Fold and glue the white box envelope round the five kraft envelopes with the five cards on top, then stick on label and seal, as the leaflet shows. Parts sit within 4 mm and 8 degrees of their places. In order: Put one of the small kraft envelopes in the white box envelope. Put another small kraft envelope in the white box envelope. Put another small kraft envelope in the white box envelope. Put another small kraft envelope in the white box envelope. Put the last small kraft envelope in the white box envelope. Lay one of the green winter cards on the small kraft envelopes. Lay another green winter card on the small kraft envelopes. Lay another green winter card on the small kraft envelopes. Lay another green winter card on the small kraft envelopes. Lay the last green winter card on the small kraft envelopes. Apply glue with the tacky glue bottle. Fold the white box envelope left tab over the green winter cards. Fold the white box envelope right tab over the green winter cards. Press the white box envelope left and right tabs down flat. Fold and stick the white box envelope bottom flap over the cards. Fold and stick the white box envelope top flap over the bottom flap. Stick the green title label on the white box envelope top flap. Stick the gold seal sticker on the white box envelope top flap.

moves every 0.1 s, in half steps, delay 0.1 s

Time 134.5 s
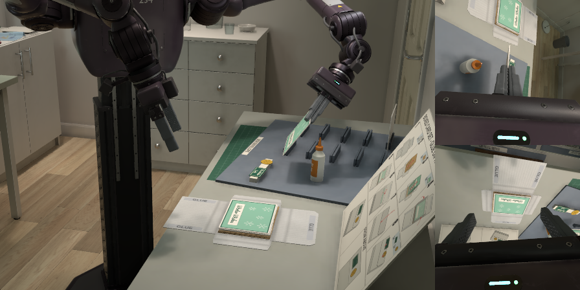C521 R481603526539592500498500600110e383517547 L557612581443568454419444517001e563534681

L437514411500498500500
L441516410
L442518409
L442518409e503584410
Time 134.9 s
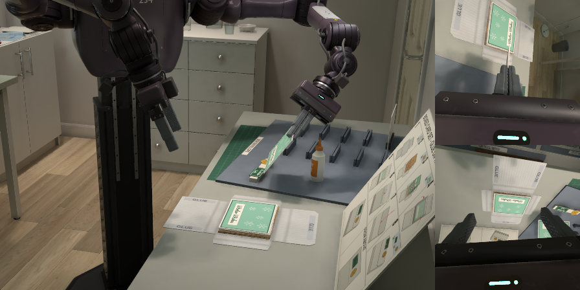C521 R481603526539592500498500600110e383517547 L544616560443568454419443516001e568552669

L442518409e495570406
L441518410e488558405
L441518413
L445516412
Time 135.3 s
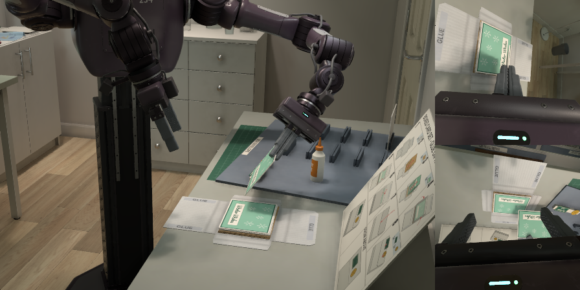C521 R481603526539592500498500600110e383516547 L532620540443568454419443517001e567568650

L448516417
L456514432
L468508454
L482502478
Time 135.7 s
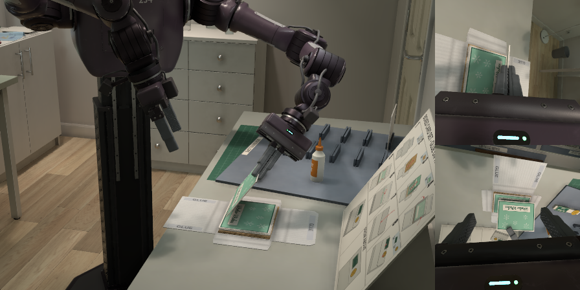C521 R481604526539592500498500600110e383516547 L522624523443568454419443517001e562575631

hold
hold
hold
L497506500
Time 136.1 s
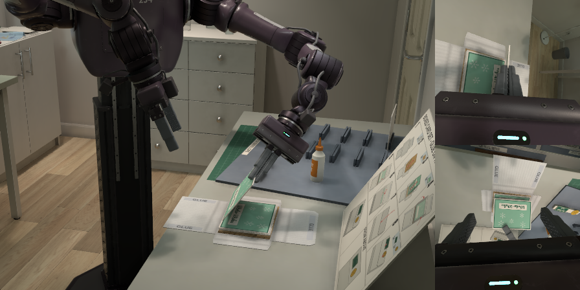C521 R481603526539592500498500600110e383516547 L521624521443568454419444517001e561576628

L497512500
L496514501
L494512503500502500523
hold
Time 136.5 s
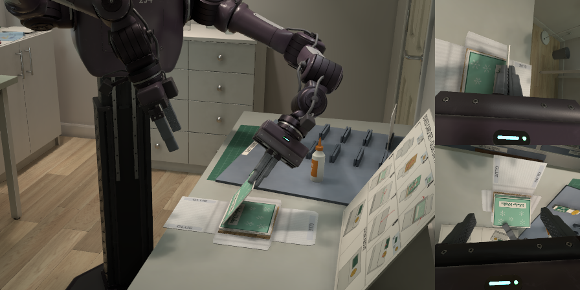C521 R481603526539592500498500600110e383516547 L521627521443568454419444517001e560576628

L497500503
L499498501
hold
hold
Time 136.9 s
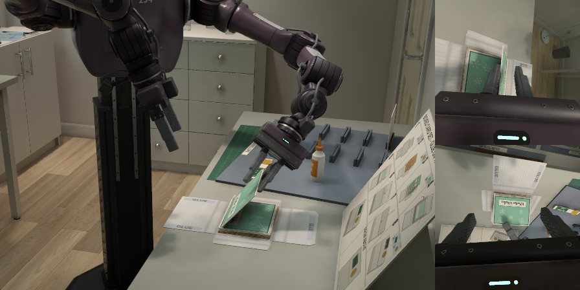C521 R481603526539592500498500600110e383516547 L521628521443568454419444517024e560577628

L499500501
L510508499
L523518495
L530526494
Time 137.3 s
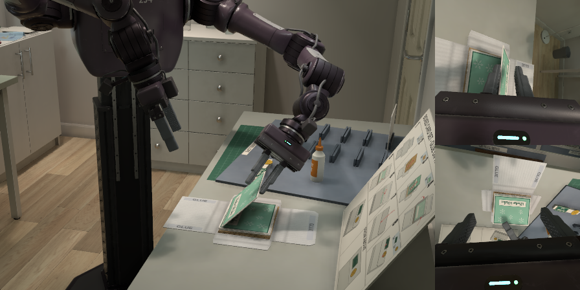C521 R481603526539592500498500600110e383516547 L523629521443568454419444517024e560577628

L528532495
L526534495
L520534498
L513532499
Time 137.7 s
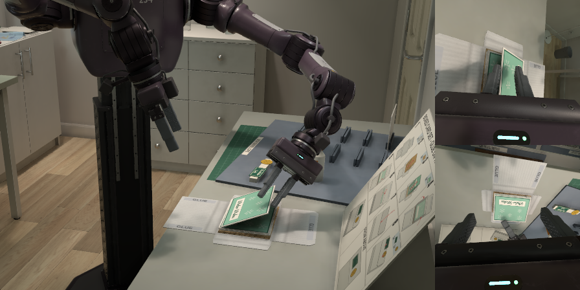C521 R481603526539592500498500600110e383516547 L529636519443568454419443517024e559577625

L507528499
L503524500
L500522503
L497514503
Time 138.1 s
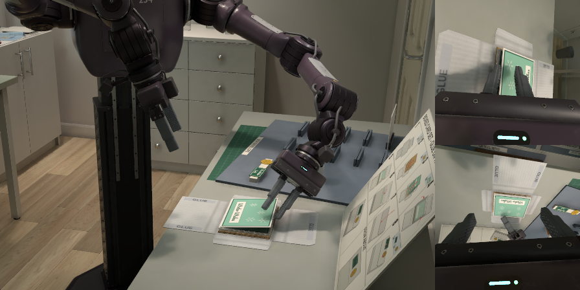C521 R481603526539592500498500600110e383516547 L531643519443568454419443517024e557579623

L494502503
hold
hold
L503496500
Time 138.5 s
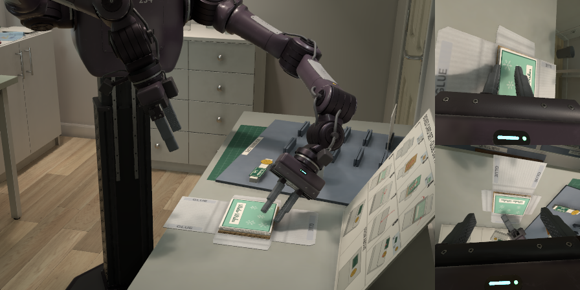C521 R481603526539592500498500600110e383516547 L531644519443568454419443517024e557579623

L510494499
L511488498
L508484500
L504486502
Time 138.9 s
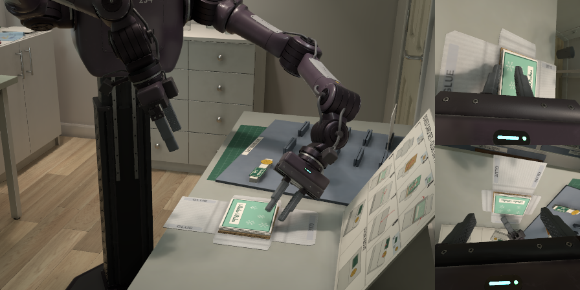C521 R481603526539592500498500600110e383516547 L533643518443568454419443517024e557578622

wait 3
L496498501
hold
L494498503
hold
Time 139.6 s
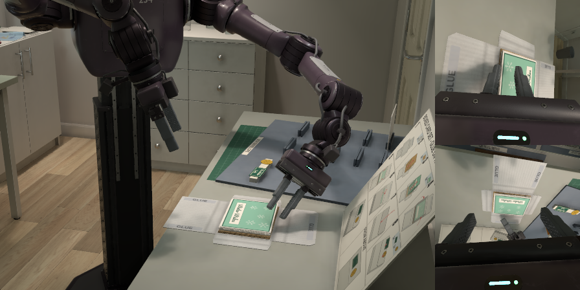C521 R481603526539592500498500600110e383516547 L534642518443568454419443517024e557578622

hold
hold
L501476507
L508456514499500496500
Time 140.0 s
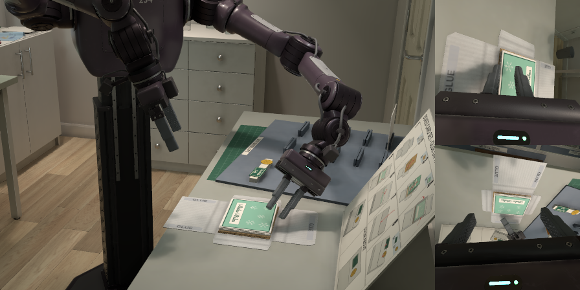C521 R481603526539592500498500600110e383516547 L533641518443568454419443517024e557578622

L531454539496502490500
L551466567494504484500
L565474582492504483500
L568478585491506481500
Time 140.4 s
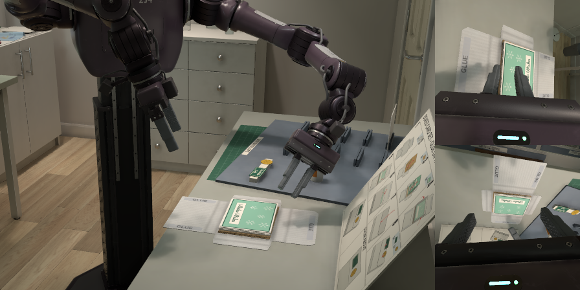C521 R481603526539592500498500600110e383516547 L542633528448571453415452520024e563573632

L569478583492506480500
L568478582494506481500
L566478583494506481500
L569478583494506479500
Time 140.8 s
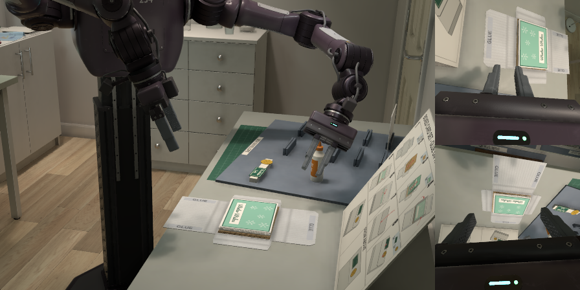C521 R481603526539592500498500600110e383516547 L558628547457575450410466526024e568565651

L568478585495506480500
L568478587495506480500
L566480589495506480500
L565482587495506480500
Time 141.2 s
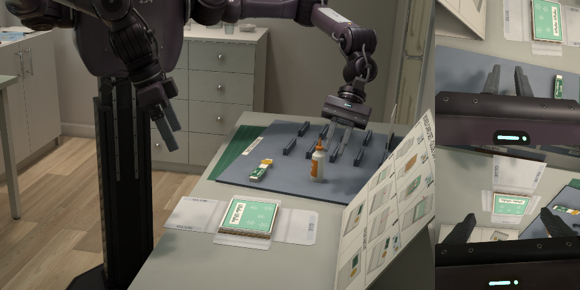C521 R481603526539592500498500600110e383517547 L573624565467579449407482531024e568552668

L560484589495506480500
L559486593496506481500
L557486594498506486500
L555488594499504490500
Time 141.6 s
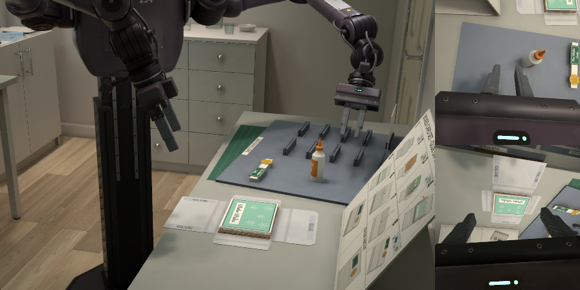C521 R481603526539592500498500600110e383517547 L587621585476582448407496536024e564537681

L552490594499502493500e478468529
L552490597e481476523
L550490598
L549490599
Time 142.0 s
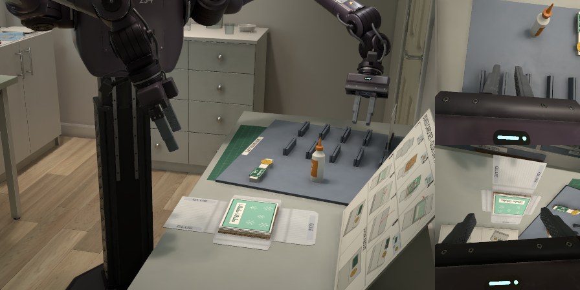C521 R481603526539592500498500600110e383517547 L599619606479582447407500537024e558529688

L547490598
L547490598
L546492594
L545492589
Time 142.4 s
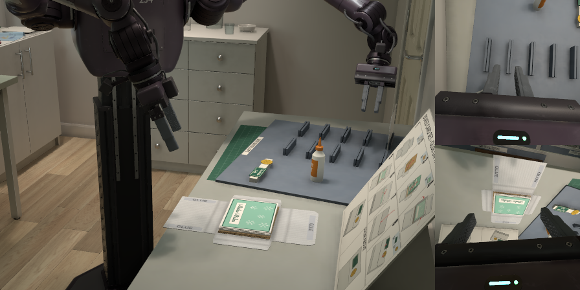C521 R481603526539592500498500600110e383517547 L610617627479582447407500537024e555524690

L536492573
L525494553
L513498529
L501498510
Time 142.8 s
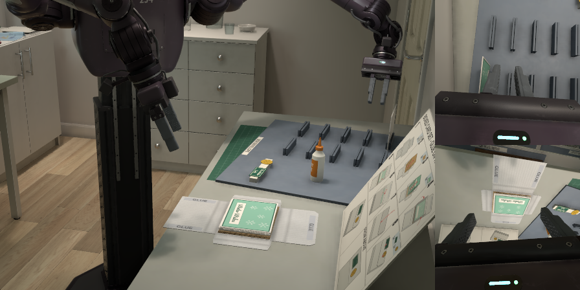C521 R481603526539592500498500600110e383517547 L618616642479582447407500537024e556523689

hold
hold
L511502498
L530506494
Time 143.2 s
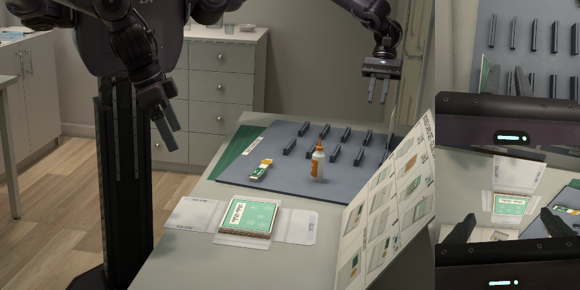C521 R481603526539592500498500600110e383517547 L618616642479582447407500537024e556523689

L541510492
L543514490
L534520493
L521522497
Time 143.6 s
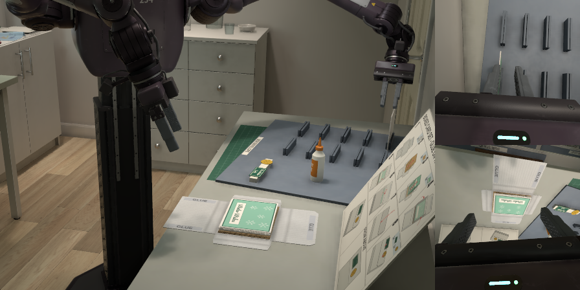C521 R481604526539592500498500600110e383517547 L628619640478582447407500538024e561529682

L508524500
L500524500
L496514501
hold
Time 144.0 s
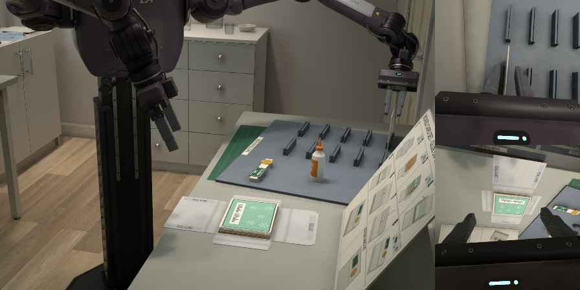C521 R481603526539592500498500600110e383517547 L630625639478582447407500537024e564535678

hold
L497498503500500500476
hold
L496498501
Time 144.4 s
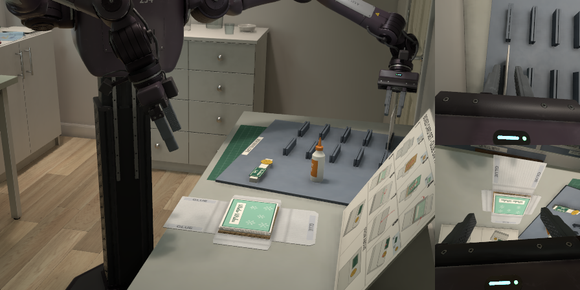C521 R481603526539592500498500600110e383517547 L630625640479582447407500537024e564535678

hold
hold
hold
L496494501
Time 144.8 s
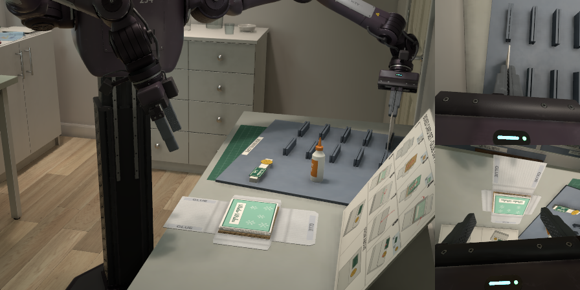C521 R481603526539592500498500600110e383517547 L630625639479582447407500537001e564535678

L496476501
L492456500
L476450489501498504500
L456458476503496509500
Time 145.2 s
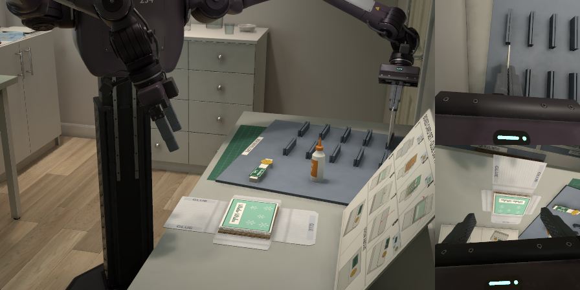C521 R481603526539592500498500600110e383517547 L630619639479582447407500537001e563532679

L434472458504494516500
L417484443503494521500e490486515
L409490437505494523500e491494517
L409490437505494523500e492498515
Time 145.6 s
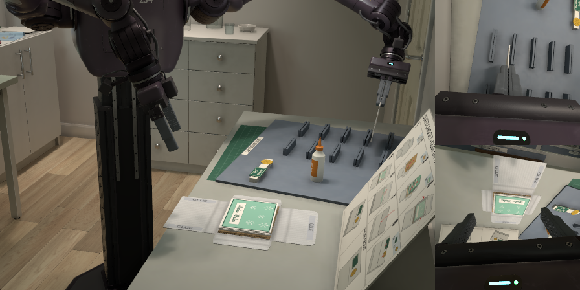C521 R481603526539592500498500600110e383517547 L615614628471580448406487533001e560525682

L407488439505494523500
L407488439506494521500
L409488437506494521500
L409490437505494523500
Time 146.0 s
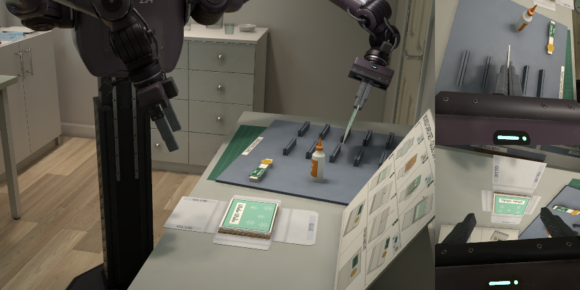C521 R481603526539592500498500600110e383517547 L595612614460577450409470527001e558525686

L410492436506494521500
L412492435506496521500
L413492433508496523500
L413496430509496522500
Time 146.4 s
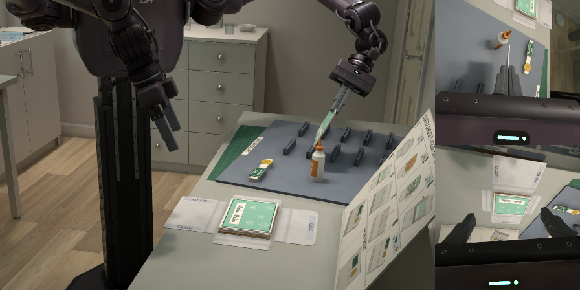C521 R481603526539592500498500600110e383517547 L576611600449572452414454522001e558528687

L419498425506496516500
L424502424504496510500
L429506421
L432508418500500503500
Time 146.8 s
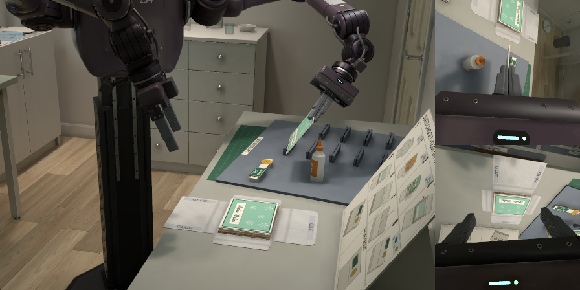C521 R481603526539592500498500600110e383517547 L559611583443569454419444517001e563536682

L437512417
L441516413
L444516413
L441516413e510564420
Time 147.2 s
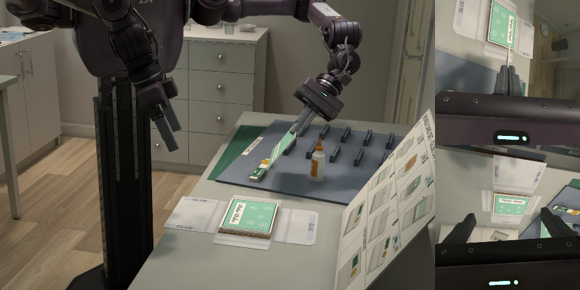C521 R481603526539592500498500600110e383517547 L546615563442568455420443517001e568550671

L442516412e503558415
L442516412
L442518414
L444516413
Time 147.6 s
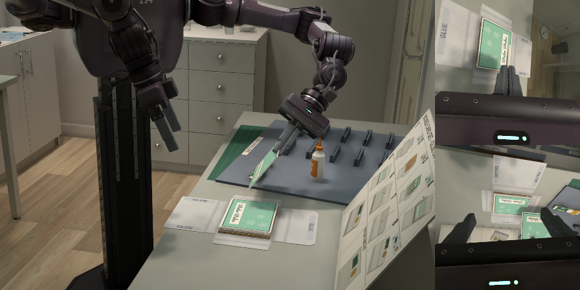C521 R481603526539592500498500600110e383517547 L534619544442568455420443517001e569563653

L445516415
L448514420
L457510436
L468508456
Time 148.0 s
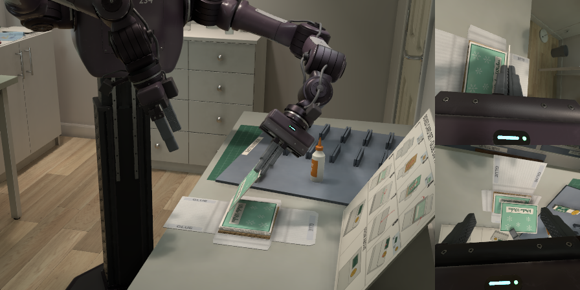C521 R481603526539592500498500600110e383517547 L523622525442568455420443517001e564571634

L482502478
hold
L499498501
hold
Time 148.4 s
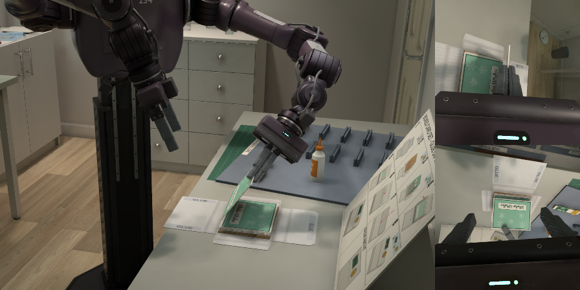C521 R481603526539592500498500600110e383517547 L520623521443568454419443517001e562572627

hold
hold
L499498501
hold
hold
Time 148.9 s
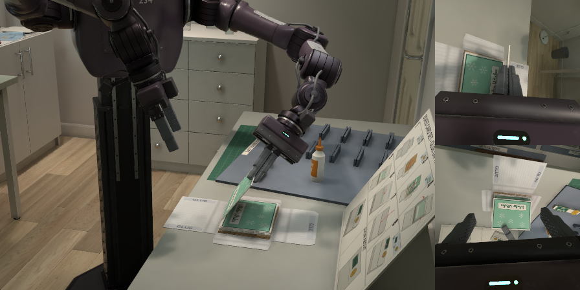C521 R481603526539592500498500600110e383517547 L520624520443568454419443517001e562572627

hold
L500504503
L500512503
L498516504
L497512503499500499523
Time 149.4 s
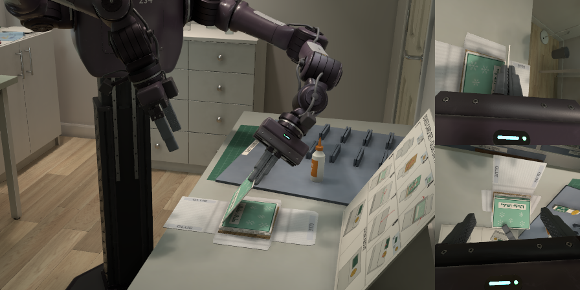C521 R481603526539592500498500600110e383517547 L521625521443568454419443517001e562573628

L497506503
hold
hold
hold
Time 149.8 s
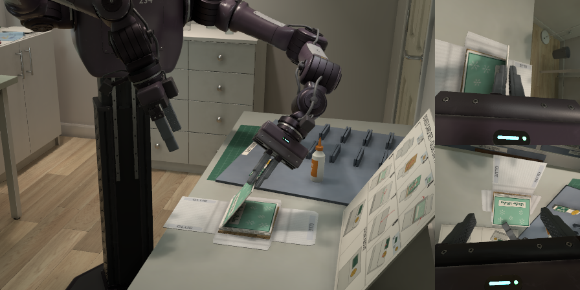C521 R481603526539592500498500600110e383517547 L521627521443568454419444517012e562573628

hold
L500500500
L510508499
L521518497
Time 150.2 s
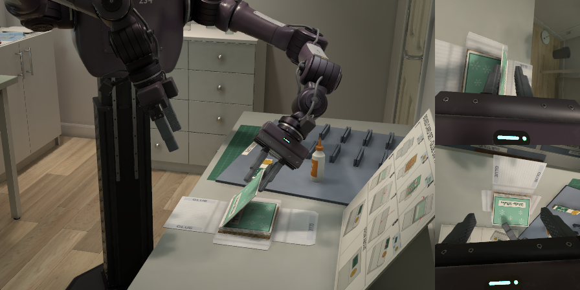C521 R481603526539592500498500600110e383517547 L521627521443568454419444517024e562573628

L530526494
L530532494
L526534495
L520534498
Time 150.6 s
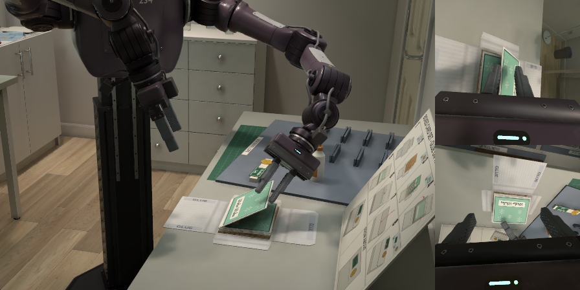C521 R481603526539592500498500600110e383517547 L528634519443568454419444517024e561574626

L513530499
L508528500
L503526500
L499522501
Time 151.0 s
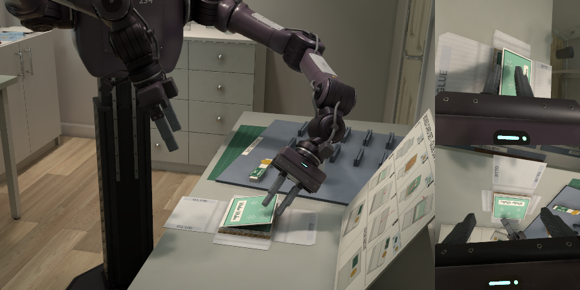C521 R481603526539592500498500600110e383517547 L531641518443568454419444517024e559576624

L494514503
L491502503
hold
hold
